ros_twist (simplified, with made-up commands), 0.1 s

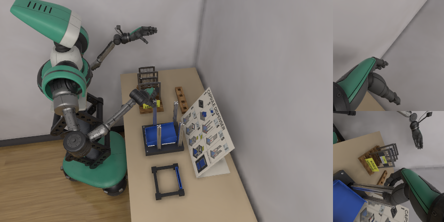R 448 -222 248, 54 3 -84, -6 100 0, 15, tips 16 30 124, 24 61 125, 6 60 125, -10 43 56, -22 41 51. L 498 252 374, 80 -59 -5, -58 -76 -29, 96, tips 15 12 123, 21 -106 124, 4 -106 125, -13 -107 122, -28 -104 102. Base. Camera 332 -1114 1209, 14 65 -75, 98 -18 3

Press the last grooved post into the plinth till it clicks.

right_twist: {linear: {x: -0.003, y: 0.009, z: -0.003}, angular: {x: 0.02, y: 0.05, z: 0.00}}
right_gripper: {position: 0.000}
right_thumb: {thumb_x: 0.000, thumb_y: 0.000, thumb_z: 0.000}
right_index: {index_x: 0.000, index_y: 0.000, index_z: 0.000}
right_middle: {middle_x: 0.000, middle_y: 0.000, middle_z: 0.000}
right_ring: {ring_x: 0.000, ring_y: 0.000, ring_z: 0.000}
right_little: {little_x: 0.000, little_y: 0.000, little_z: 0.000}
left_twist: {linear: {x: 0.000, y: 0.000, z: 0.000}, angular: {x: 0.00, y: 0.00, z: 0.00}}
left_gripper: {position: 0.096}
left_thumb: {thumb_x: 0.000, thumb_y: 0.000, thumb_z: 0.000}
left_index: {index_x: 0.000, index_y: 0.000, index_z: 0.000}
left_middle: {middle_x: 0.000, middle_y: 0.000, middle_z: 0.000}
left_ring: {ring_x: 0.000, ring_y: 0.000, ring_z: 0.000}
left_little: {little_x: 0.000, little_y: 0.000, little_z: 0.000}
cmd_vel: {linear: {x: 0.000, y: 0.000}, angular: {z: 0.00}}
